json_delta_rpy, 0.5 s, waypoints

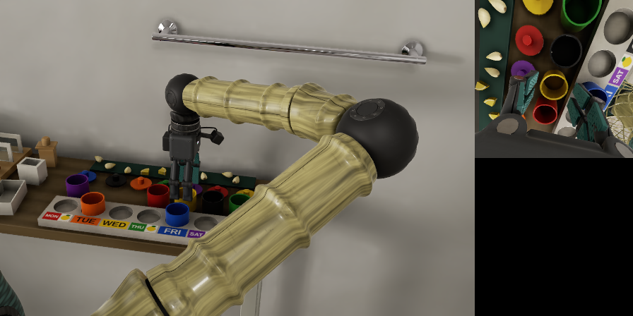R 692 -215 65, 0 1 -100, -100 -2 0, 65. Camera -300 -463 714, 87 11 -49, 16 -99 5

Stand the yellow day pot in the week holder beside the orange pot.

{"arm": {"position": {"x": 0.1, "y": -0.8, "z": -22.2}, "rotation": {"roll": -0.1, "pitch": 0.1, "yaw": 0.0}}}
